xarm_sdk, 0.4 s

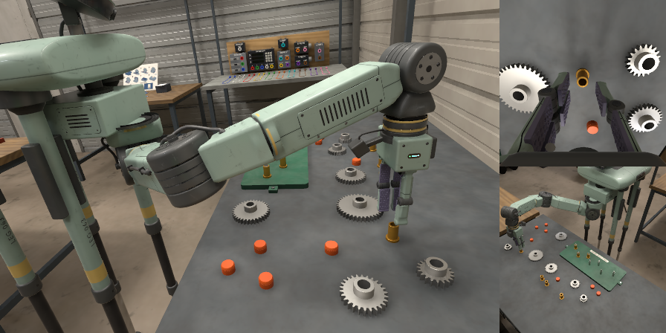R 794 -151 70, 0 0 -100, 13 -99 0, 34. Base. Camera 639 -640 387, -19 89 -41, 98 16 -11
arm.set_servo_cartesian([793.8, -150.5, 69.8, 179.9, -0.1, 7.5])
arm.set_gripper_position(244)
base.move(0.0, 0.0, 0.0)

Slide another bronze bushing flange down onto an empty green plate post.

arm.set_servo_cartesian([793.5, -149.8, 42.7, 179.9, -0.1, 7.5])
base.move(0.1, 0.0, 0.0)
